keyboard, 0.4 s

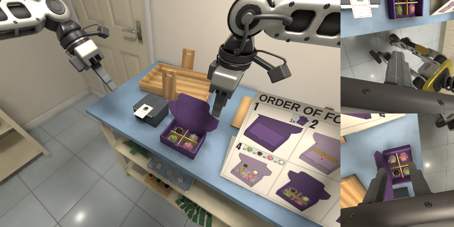R 130 264 287, 0 100 0, -54 0 -84, 38. L -173 256 368, 50 84 -22, 53 -50 -69, 0. Base. Camera 512, 0 71 70, 100 0 0

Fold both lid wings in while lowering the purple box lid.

R> d11 f25 w18 x6 L> d25 f23 w18
